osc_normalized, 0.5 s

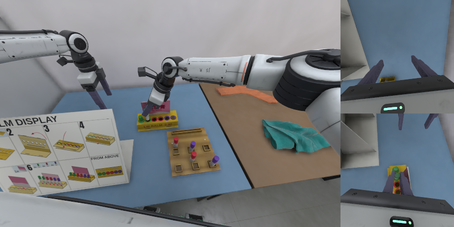R 495 178 104, -1 50 -87, 100 2 0, 18. L 530 390 119, 1 1 -100, 96 27 1, 102. Base. Head 8 48. Camera 148 11 499, 66 9 -74, 14 -99 0

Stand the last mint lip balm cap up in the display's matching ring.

[0.006, 0.004, -0.156, 0.000, 0.000, 0.000, 0.76, 0.000, 0.000, 0.000, 0.000, 0.000, 0.000, -0.59, 0.000, 0.000, 0.000, 0.000, 0.000]
